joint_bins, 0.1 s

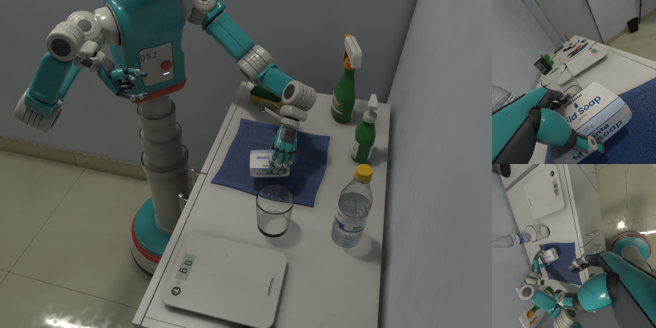R joints 57 47 -5 131 -88 98 -6, 321 -108 273, 45 89 -8, 16 -16 -97, 30, tips 10 11 82, 15 51 83, 4 50 82, -7 27 44, -14 26 39. L joints 57 22 -20 62 66 -73 -21, 473 114 69, -7 -36 -93, -83 53 -14, 60, tips 10 5 82, 14 -66 83, 2 -63 83, -9 -62 80, -19 -70 66. Torso joints 308. Camera 1060 -300 809, -60 35 -72, 50 86 1

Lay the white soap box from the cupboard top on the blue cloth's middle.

133 131 121 127 133 126 141 120 128 128 128 128 128 128 128 128 128 128 128 128 128 128 128 135 124 127 107 134 124 106 179 127 129 128 128 128 128 128 128 128 129 128 128 128 128 128 127
